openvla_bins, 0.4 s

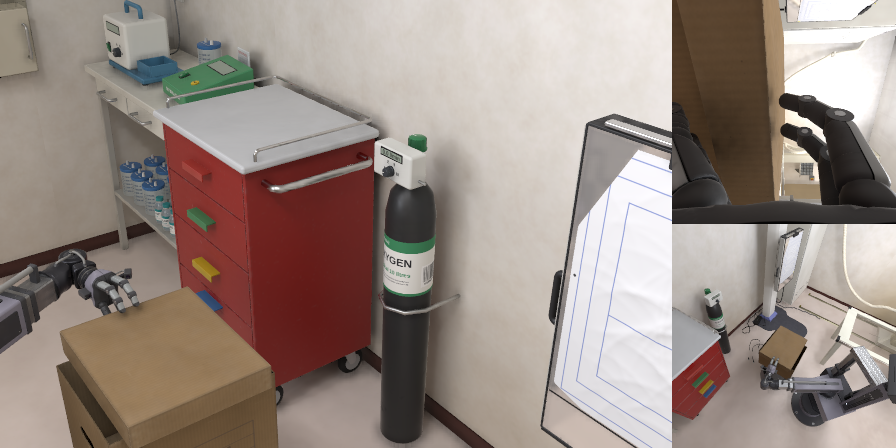R -483 194 1824, 72 35 -60, 2 -87 -48, 89, tips 18 -102 129, 18 3 143, -18 3 143, -18 -102 130. Camera 1742, 0 -89 -46

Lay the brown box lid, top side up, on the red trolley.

128 128 127 128 128 127 117 128 147 141 128 118 122 128 118 122 128 135 133
